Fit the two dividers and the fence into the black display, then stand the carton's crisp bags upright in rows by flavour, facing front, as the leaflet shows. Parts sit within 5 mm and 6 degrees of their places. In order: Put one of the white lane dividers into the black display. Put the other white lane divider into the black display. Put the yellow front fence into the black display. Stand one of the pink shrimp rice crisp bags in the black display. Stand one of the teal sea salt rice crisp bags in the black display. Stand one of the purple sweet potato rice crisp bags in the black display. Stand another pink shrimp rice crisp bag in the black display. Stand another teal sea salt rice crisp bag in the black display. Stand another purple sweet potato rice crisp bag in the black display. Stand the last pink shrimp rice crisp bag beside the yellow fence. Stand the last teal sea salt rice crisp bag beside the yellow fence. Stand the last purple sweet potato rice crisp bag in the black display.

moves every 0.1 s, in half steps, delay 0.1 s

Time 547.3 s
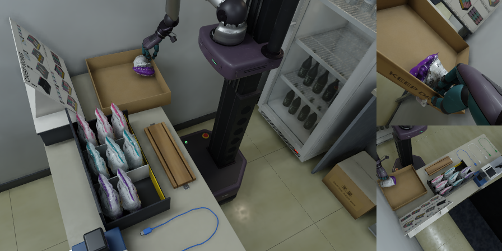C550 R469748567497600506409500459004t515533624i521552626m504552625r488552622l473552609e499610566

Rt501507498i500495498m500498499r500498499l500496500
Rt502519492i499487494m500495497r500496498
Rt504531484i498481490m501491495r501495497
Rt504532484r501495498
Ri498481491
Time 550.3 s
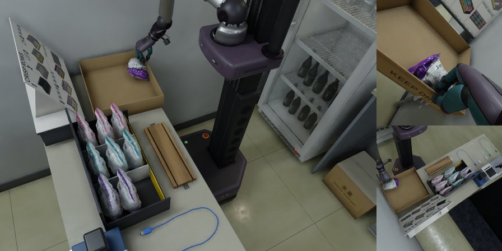C550 R461749561497600506410500457000t515536624i521549625m505549624r488548621l473548609e494610562

R486510485
R484510485
R484512485
R486512487t505535483i499485492m502496498
hold
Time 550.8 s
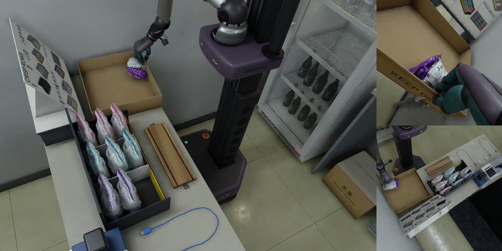C550 R459749559497600507410500457000t514534624i520547624m503547622r488547620l473548609e493610561

hold
hold
hold
hold
hold
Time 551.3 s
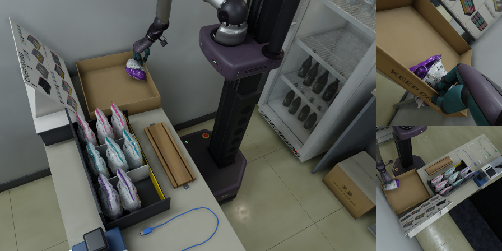C550 R458749558497600507410501457000t515534624i522547624m505547623r488547620l473548609e492611560

hold
hold
hold
hold
hold
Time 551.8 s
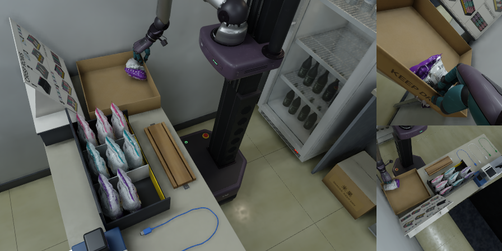C550 R458749558497600506410500457000t516534624i522547624m505547623r488547620l473548609e492610560

hold
hold
hold
hold
hold
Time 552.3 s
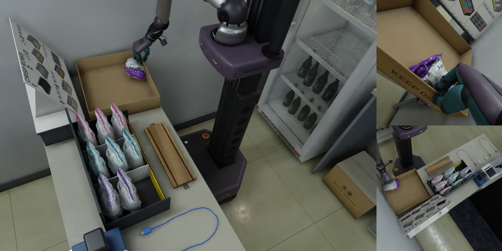C550 R457748558497600506410500457000t515535624i522547624m505548623r488547620l473548609e492610560

hold
hold
hold
hold
hold
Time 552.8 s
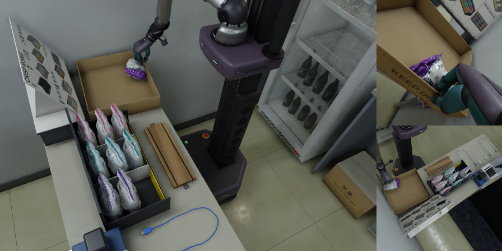C550 R458749558497600506410500457000t516534624i522547624m505547623r488547620l473548609e492610560

hold
hold
hold
hold
hold
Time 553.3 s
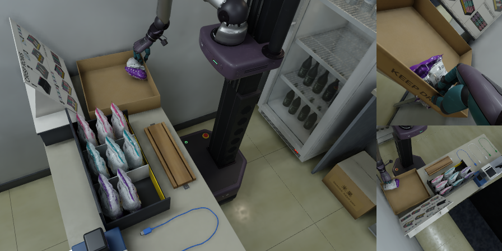C550 R458748558497600507410500457000t516534624i522547624m505547623r488547620l473548609e492610560

hold
Rt504536483m500495497
hold
hold
hold
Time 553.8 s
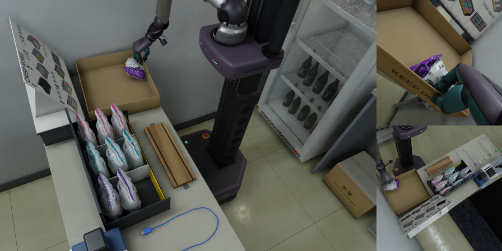C550 R457748558497600507410500457000t515535624i522548624m505547623r488547620l473548609e492610560

hold
hold
hold
hold
hold
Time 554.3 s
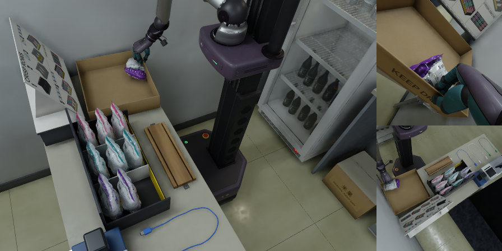C550 R458749558497600506410500457000t516535624i522548624m505547623r488547620l473548609e492611560

hold
hold
hold
hold
hold
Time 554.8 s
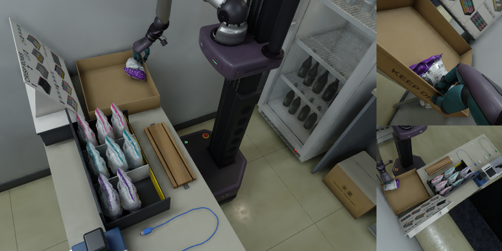C550 R458749558497600507410500457000t515535624i522548624m505547623r488547620l473548609e492611560

hold
hold
hold
hold
hold
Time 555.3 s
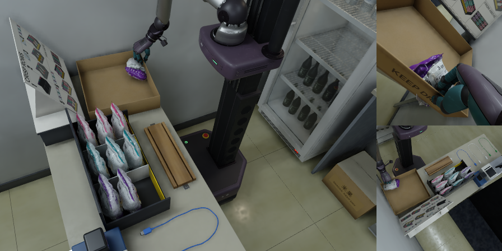C550 R458749558497600507410500457000t516535624i522548624m505547623r488547620l473548609e492611560

hold
hold
hold
hold
hold
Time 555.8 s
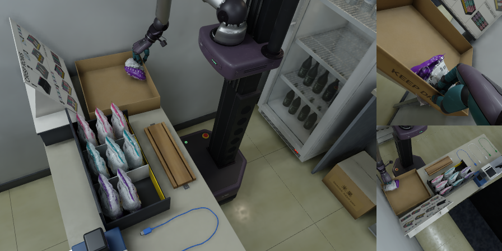C550 R457750558497600506410500457000t516536624i522549625m505549623r487548621l473548609e492612560

hold
hold
hold
hold
hold
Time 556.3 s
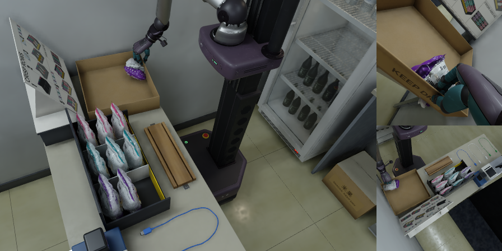C550 R458750558497600506410500457000t516535624i522549625m505548623r487548621l473548609e492611561

hold
hold
hold
hold
hold
